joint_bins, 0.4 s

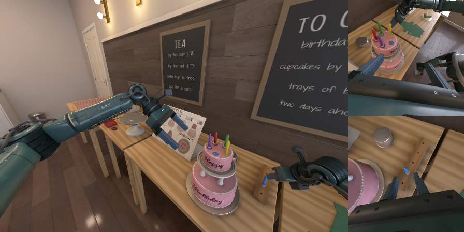R joints 37 59 -36 104 -127 69 25, 546 -345 136, 56 5 -83, 11 -99 1, 40. L joints 89 42 -72 91 -52 73 -50, 471 61 346, -12 -76 -64, -99 16 0, 110. Torso joints 392. Base. Camera 120 17 575, 90 17 -40, 19 -98 0

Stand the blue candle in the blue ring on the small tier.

127 128 128 127 128 126 127 93 128 128 128 128 128 128 128 255 128 128 128 128
